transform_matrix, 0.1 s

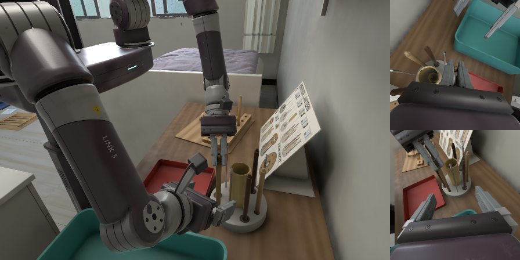R 508 -109 226, 5 82 -57, 100 -7 -1, 94. L 471 18 219, 34 -60 -72, -87 -49 0, 13. Base. Camera 666 -402 598, -46 72 -52, 86 51 -4
right matrix: 0.047 0.998 0.052 0.508 0.567 -0.070 0.821 -0.109 0.822 -0.009 -0.569 0.226; gripper: 0.094
left matrix: 0.355 -0.871 0.338 0.471 -0.628 -0.491 -0.604 0.018 0.693 0.003 -0.721 0.219; gripper: 0.013
base: 0.000 0.000 0.000

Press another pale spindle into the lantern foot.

right matrix: 0.047 0.998 0.052 0.508 0.568 -0.070 0.820 -0.109 0.822 -0.009 -0.570 0.226
left matrix: 0.355 -0.871 0.338 0.471 -0.628 -0.491 -0.604 0.018 0.693 0.002 -0.721 0.216; gripper: 0.000
